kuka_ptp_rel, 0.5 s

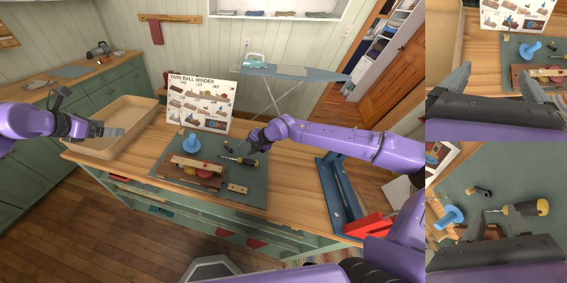R joints 119 60 53 109 91 52 62, 549 -207 96, 34 39 -86, -48 -72 -51, 46. L joints 132 83 65 113 84 65 -19, 552 312 267, 64 -38 -67, -53 -85 -1, 94. Torso joints 736. Base. Head -6 46. Camera 130 -9 594, 69 -7 -72, -11 -99 0

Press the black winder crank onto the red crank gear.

R: PTP_REL {A1 -0.09, A2 -1.80, A3 -0.32, A4 0.22, A5 -3.61, A6 -3.37, A7 -14.10}
